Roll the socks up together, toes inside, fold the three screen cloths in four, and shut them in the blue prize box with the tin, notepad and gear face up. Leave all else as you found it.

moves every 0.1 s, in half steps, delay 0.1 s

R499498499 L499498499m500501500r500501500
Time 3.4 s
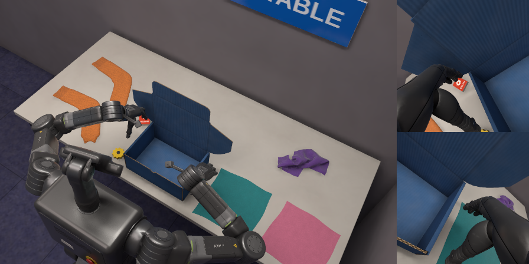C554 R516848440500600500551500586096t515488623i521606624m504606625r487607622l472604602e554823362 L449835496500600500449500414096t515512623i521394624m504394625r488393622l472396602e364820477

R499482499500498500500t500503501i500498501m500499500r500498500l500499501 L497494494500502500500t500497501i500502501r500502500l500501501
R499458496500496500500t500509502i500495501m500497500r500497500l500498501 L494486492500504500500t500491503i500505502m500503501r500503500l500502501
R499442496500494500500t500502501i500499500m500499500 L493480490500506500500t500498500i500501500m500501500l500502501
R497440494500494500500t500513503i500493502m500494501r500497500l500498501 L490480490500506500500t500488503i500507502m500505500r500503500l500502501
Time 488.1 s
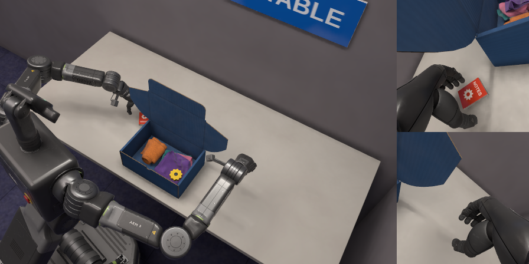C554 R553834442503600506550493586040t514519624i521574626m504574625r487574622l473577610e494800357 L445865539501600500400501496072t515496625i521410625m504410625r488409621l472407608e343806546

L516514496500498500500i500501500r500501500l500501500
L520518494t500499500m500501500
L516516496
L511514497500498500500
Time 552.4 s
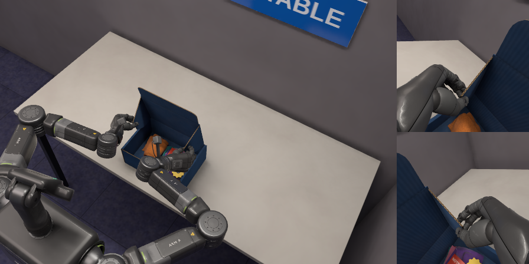C554 R501821458512557581599501485000t517543623i525561626m504556624r488552620l472554609e522797367 L449821490566557548559500419002t513458623i519439626m505442626r488446620l473446610e359797469

R501506501 L501508501
Lt498476487i498525489m500504499
hold
hold
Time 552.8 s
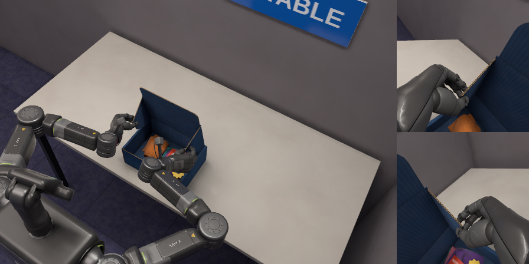C554 R502822458512558581599501485000t517543623i525561626m504555624r488552620l472554609e523798366 L449822491567557548558500419001t515457623i523440626m505443625r488446620l473446610e358797469

Rt491523487i494475488m500498500
hold
Rt495512494i497487495m500499500 Lt497487494i497513495m500501499
R494500500t501500500i502500500m500499499 L504498496t500501500i499500500m500501500
Rt501499500i501501500m500500499r500501500l500501500 Li500499500m500499500r500499500l500499500
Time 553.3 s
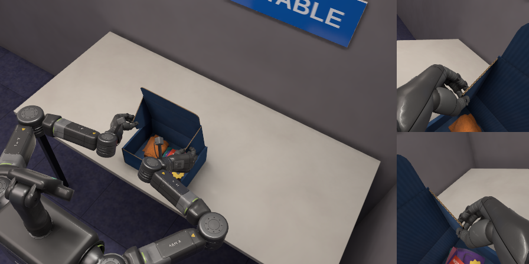C554 R502822458512557581599501486001t516542622i523561626m504556625r488552620l472554609e523798366 L449822491567557547558500419002t516458623i524439626m505443625r488446620l473446610e358797469

Rt500499500i502502500m500502499r500502500l500502500 Lt500501500i501499500m500498500r500498500l500498500
Rt499499500r500503500l500503500 Lt499501500i501499500m500497500r500497500l500497500
R500498497 Lm500498500
Rt499496500i501502500m500503501r500504500l500504500 L499498499t499504500i500498499m500496500r500496500l500496500
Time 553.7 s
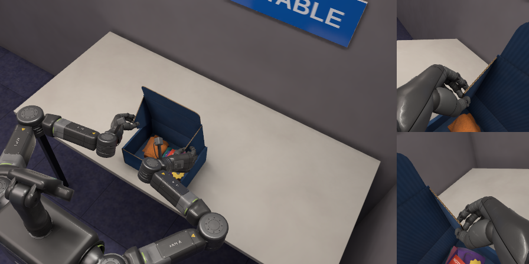C554 R501822458510557581599500487006t517540623i526565626m504558624r488554620l472557609e523798365 L449822490567557546557500418007t516460623i525436627m505441625r488444620l473443610e357797469

Li500498499
Ri501502499m500502500 Li500498499
Rt500499500
R500498497t499495501i499501499m500504500r500506501l500507500 Lt500506501i498498499m500497500r500495501l500492500
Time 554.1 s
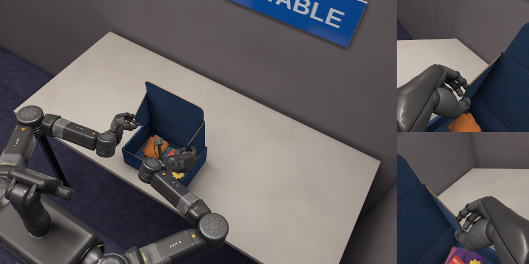C554 R501822458510557581599500487012t517537623i527568626m504560624r488557620l472560609e523798365 L449822490568557546557500418014t515463623i526432626m505438625r488441620l473440610e357797469

Rt499493501i496500499m500504501r500507502l500508500 L497498500t500507501i497500499m499497500
Ri495498499m500504501r500506502 Li497501499r500495501
Rt499496501r500503501 Lt500504501i497502500r500497501
Rt499495501i496500500m500504501r500505500l500503500 Lt500505501i497499500m500497500r500495501l500497500
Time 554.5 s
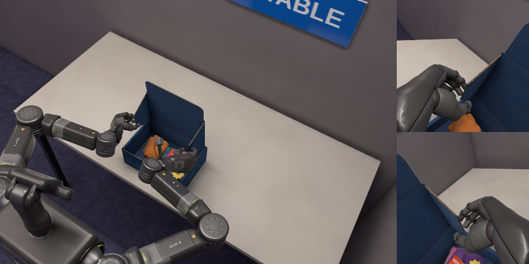C554 R502822458510557581599500487021t516530624i523569625m504564625r488564622l472568609e523798365 L449822491568557546557500417022t515470624i523431625m504435625r488435621l472432610e357797469

R500498497l500503500 L497498497i497499500m500497500
Rt500497500i497500500m500503500
hold
Rt500496500i499502500m500503500r500503500l500503500 Lt500504500i499497500m500497500r500497500l500496500
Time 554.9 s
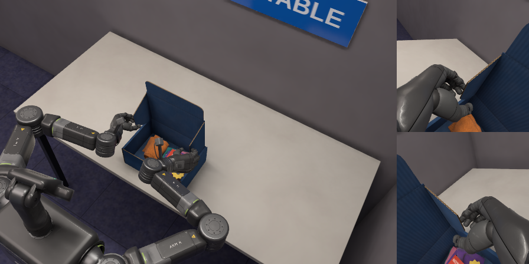C554 R502822458510557581599500487028t515526625i519569625m504568625r488569621l472571609e523798365 L449822491568557546557500418029t515474625i519429625m504432625r488431622l472430610e357797469

L499496499
Ri501502500
Ri501501500 Li501499501
R500496497t500497500i500504500m500503500r500503500l500503500 L499498499t500503500i500497500m500497500r500497500l500497500
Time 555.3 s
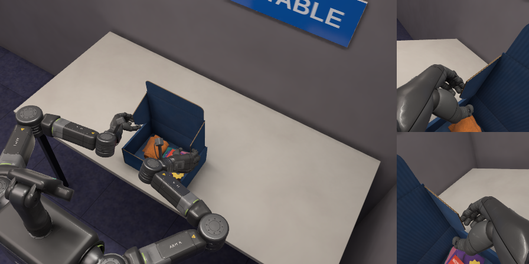C554 R502822458510558581599500487034t515523625i519572625m504571626r488571621l472573609e523798365 L449822491568558546557500418035t515477625i518426625m504429625r488428622l472426610e357797469

Ri501503500 Li501498500
Ri501503500 Li502499500
L499498499i502501500
Rt500497500i501503500m500503500r500503500l500503500 Lt500503500i501498500m500497500r500497500l500497500
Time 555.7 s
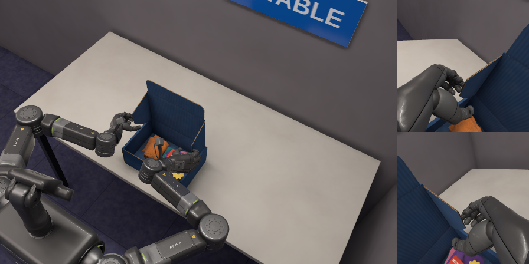C554 R502822458510558581599500487040t515520625i520576625m504573626r488574621l472576609e523798365 L449822491568557546557500418041t515480625i520423625m504426626r488426622l472423610e356797469

R500498497 Li501498500
Ri501502500 L499498499
Ri501500500
Rt500496500i501502500m500503500r500503500l500503500 L499498499t500503500i500497500m500497500r500497500l500497500
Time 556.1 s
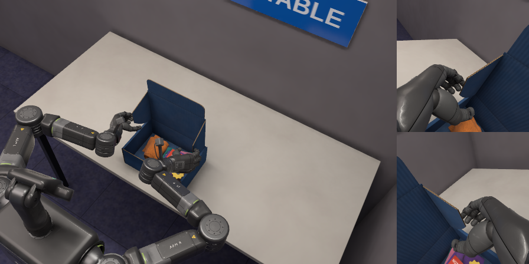C554 R502822458510557581599500487045t515518625i521580625m504576626r488577621l472579609e523798364 L448822491568557546557500418046t515482625i522421625m504423626r488423622l472421610e356797469

hold
Li499497500
R501498499 L499498499
hold
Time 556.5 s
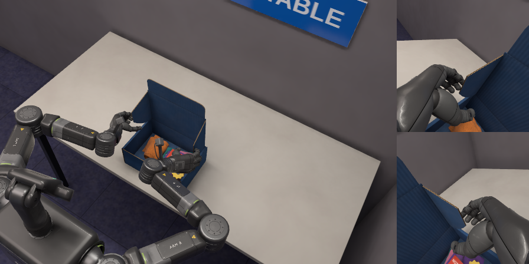C554 R502822458510558581599500487051t514514625i522582625m504579626r488579621l472581609e523798364 L448822491568557546557500418051t515485625i521417625m504420626r488420622l472418610e356797469

Ri499499500 Li500502500
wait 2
R506498492t501498500i500502500m500503500r500503500l500503500 L492496500t500503500i500499500m500498500r500497500l500497500
R513498484t501497500l500504500 L484496501t500504500i500498500m500497500
R516496479t500495500i500505500m500505500r500505500l501503500 L480496500t500505500i500495500m500495500r500495500l500496500
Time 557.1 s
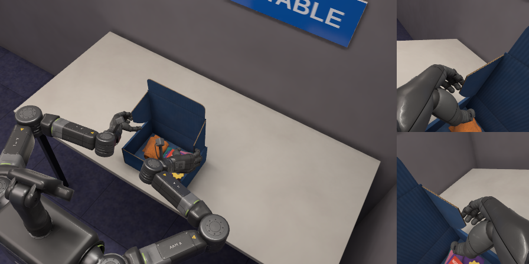C554 R503822457510558581599500487054t515513625i521583625m504581626r488581621l472583609e524798363 L447822491567558546557500418054t515487625i521417626m504419626r487419622l472416610e355797469

R511494477t500497500i500502500m500503500r500503500l500502500e510492479 L479496499t500503500m500498500r500497500
R504494479t500495500i500504500m500505500r500505500l500504500e507490484 L477494497t500505500i500494500m500495500r500495500l500496499
R499494482i500502500l500504500 L476494496i500497500
R493494479 L473492496i500499500m500497500
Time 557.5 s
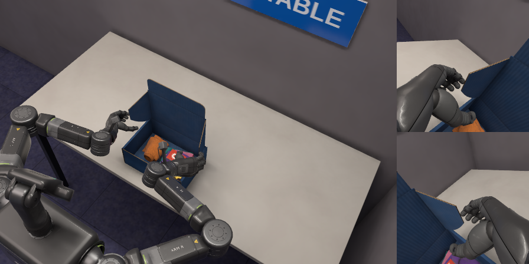C554 R505822453510557581599500487064t515508625i521587625m504586626r488586621l472588609e526796359 L443822491568557546556500417065t515492625i521410626m504414626r487414622l472412609e350797469

R487490473 L469490492i500502500l501500500
R479486465 L465486484i500503500
R472484458 L462484479i500502500e469488497
R466482449 L456482473l500499500e467488496
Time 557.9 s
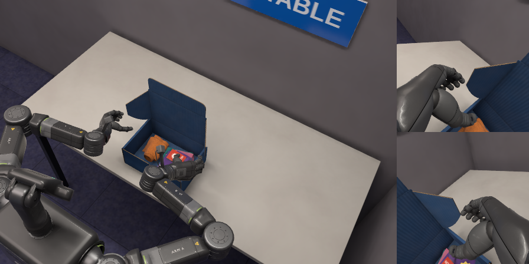C554 R502820447510557581599500487066t515506625i521588625m504587626r488588621l472590609e527796357 L437820489568557546556500417066t515494625i521412626m504413626r487412622l473411609e344796468

R462480442e503490497 L453480468e463488494
R458478435e501490501 L449478463e463490492
R458476438e499492504 L452476466e465488493
R473484459 L469484477
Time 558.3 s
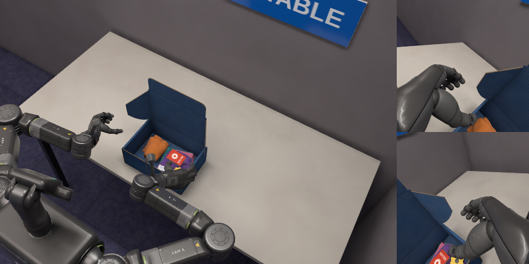C554 R494816435510557581599500487066t515506625i521588625m504587626r488588621l472589609e527795356 L427816483568557546556500417066t515494625i521413626m504413626r487412622l473410609e336794467

R489492483 L487492490
hold
hold
hold
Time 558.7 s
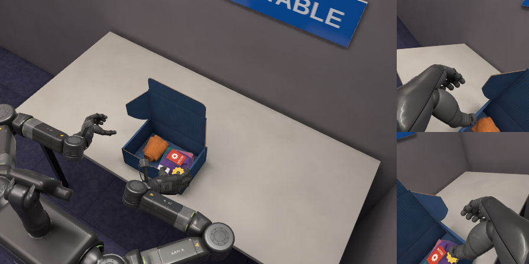C554 R492815432510557581599500487066t515506625i521588625m504587626r488588621l472589609e527795357 L424815481568557546557500418066t515494625i521413626m504413626r487412622l473410609e335793466

R499498499
hold
Rt500498500i499502500m500495498r500499500
Rt500492500i497508500m500481490r500484496l501493501
Rt500486500i496514500m501462470r501461479l504467497
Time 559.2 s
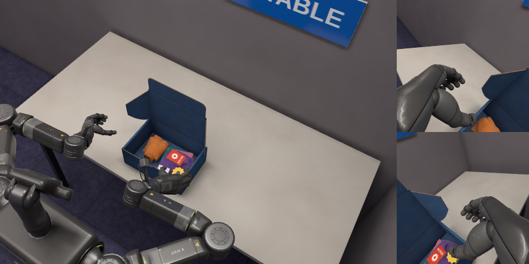C554 R492815432510557581599500487066t515505625i521589625m504584624r488587621l472589609e527795357 L424815481568557546557500418066t515494625i521413626m504413626r487412622l473410609e335793466

Rt500485498i495514498m502464456r502456456l507451476
Rt500490498i497508498m501480463r502473453l505462456
Ri498503499r501492469l501485459
Rm501499493l499500476
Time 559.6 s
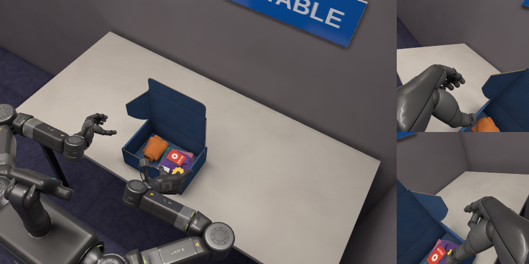C554 R492815432510558581599500487069t515489623i516602625m506544578r489540573l479537575e527795357 L424815481568557546557500418066t515494625i521413626m504413626r487412622l473410609e335793466

Rr500501497l500500493
Rr500500498l501500498
R499498499500498500500t500501500i500499500l501500498
R497498503497486497500
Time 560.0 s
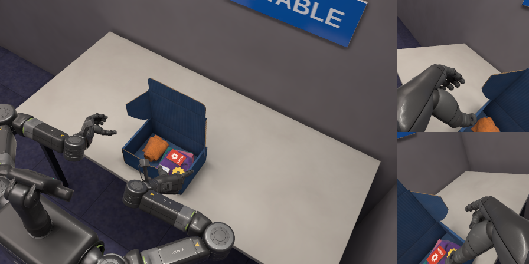C554 R492815432510558581599500488071t515488623i515605624m506543574r490540566l478539561e527795357 L424815481568557546557500417066t515494625i521413626m504413626r487412622l473410609e335793466

R496500507492474494500t500502501i500498501
R494500508490466493500
R494500508490466493500t500502501i500498501
R496500510490464493500e513482453
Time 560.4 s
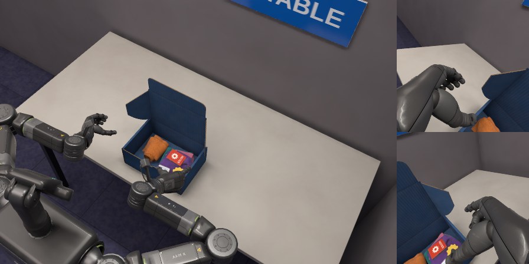C554 R490815434496563578600496509068t515490624i515603625m506543574r490540566l479539560e530793349 L424815481568557546556500417066t515494625i521413626m504413626r487412622l473410609e335793466

R496500510490464493500t500502501i500498501
R494502511489464494500t500508502i500492502m500500499r500500499l500500499
R494502511489466494500t500502500i500498500m499500500r501500500
R494504511490466493500t500505501i500495501m500500499
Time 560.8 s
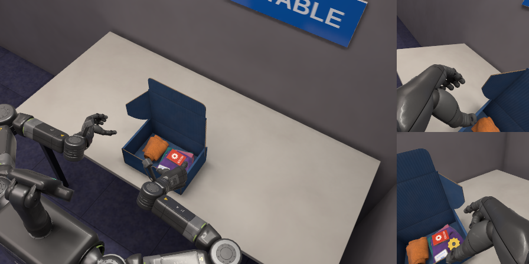C554 R489816436480569570594493534059t515496625i515597626m506543574r490540565l478539559e532790341 L424814481568557546556500417066t515494625i521413626m504413626r487412622l473410609e335793467

R494504511489464492500t500513502i500488502m500500497r500501498l501501498
R494504514487464493500t500499500i500499500m500500501r500500501l501500500
R493504513489464494500t500505501i500494501m500500499r500500499l500500499e501484482
R493504513490466493500t500493498i500507498m500500502r500500501l500500501
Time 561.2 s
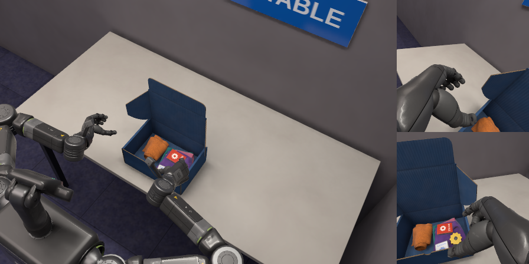C554 R487818439468576557582492557053t515500626i515592627m506543573r490540565l479539559e532788336 L424815481568557546557500418066t515494625i521413626m504413626r487412622l473410609e335793467

R494504511490466493500t500497499i500502499
R494504514490466493500t500509501i500491501m500500499r500500499l500500499
R494506514490464493500t500500499i500499499m500500501r500500501l500500501
R492506514489464494500t500499499m500500501l500500501
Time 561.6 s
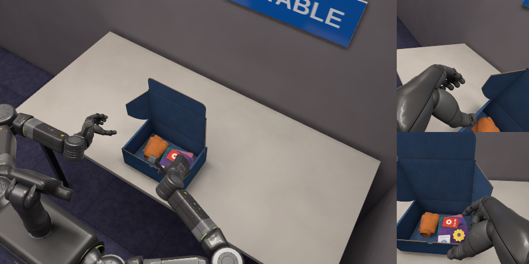C554 R486820441460581542565493576047t515504626i515588627m506543573r490540565l479539559e532786336 L424815481568557546557500418066t515494625i521413626m504413626r487412622l473410609e335793467

R492506514489466494500t500496498i500504498m500500501
R493506516490466493500t500501499e499484516
R494508514490466493500t500507501i500492501m500500499r500500499l500500499e496480521
R493506513490464493500t500502500i500499500m500501500r499500500l501500500e496486524
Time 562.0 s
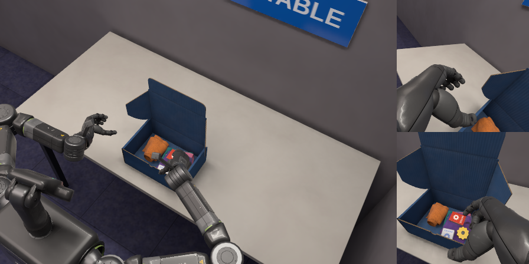C554 R484822444455586525544497590050t515502625i515590625m506543574r490540566l478539560e532783339 L424815481568558546557500418066t515494625i521413626m504413626r487412622l473410609e335793466

R493506513490464493500t500505500i500495500m500500499
R492506514494466492500t500512500i500489500m500500497r500500498l500500498
R492506514501470490500t500499500i500502500m500500501r501500500l500499500
R492510511503470489500m500500501r500500501l500500501
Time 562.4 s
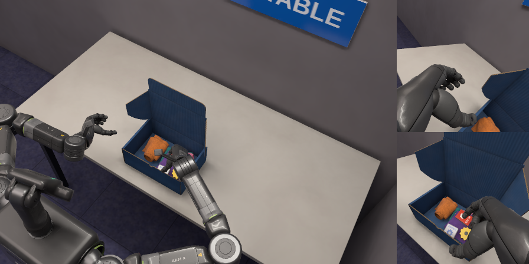C554 R483824447456589511521499598037t515510625i515582626m506544572r490540565l479539558e531783345 L424815481568558546557500418066t515494625i521413626m504413626r487412622l473410609e335793466

R493510510503470489500m500500502r500500501l500500501
R492510511503470492500
R492512511503472492500i500501500
R492512511504472490500
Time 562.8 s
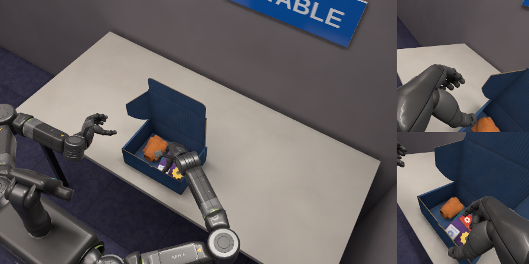C554 R481826449461592503500496600048t515503625i515590626m506544574r490540566l478539560e530785350 L424815481568557546557500417066t515494625i521413626m504413626r487412622l473410609e335793466

R492512511504472490500
R490512513503470492500
R490512513501470490500
R492514511503472489500e489506531
